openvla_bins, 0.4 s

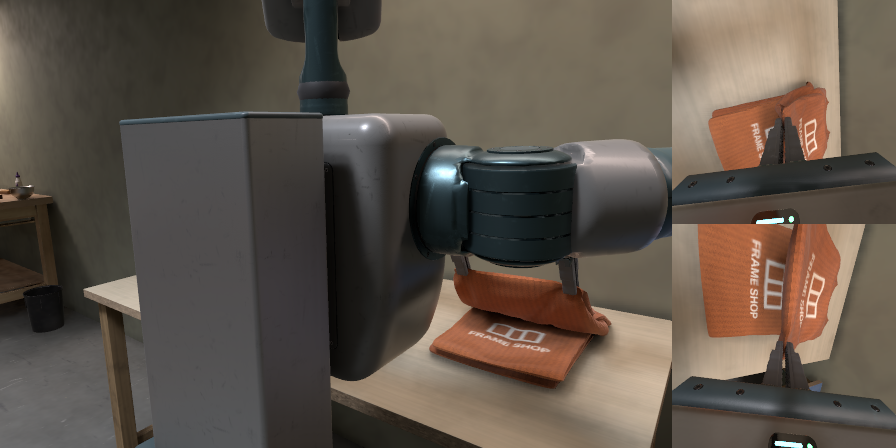R 474 124 974, 34 76 55, 54 -64 56, 6. L 295 101 1119, 33 77 55, 53 -63 56, 5. Base. Camera 503, -3 -98 -19

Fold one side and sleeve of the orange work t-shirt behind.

120 144 120 128 128 128 9 120 145 121 128 128 128 3 128 128 128
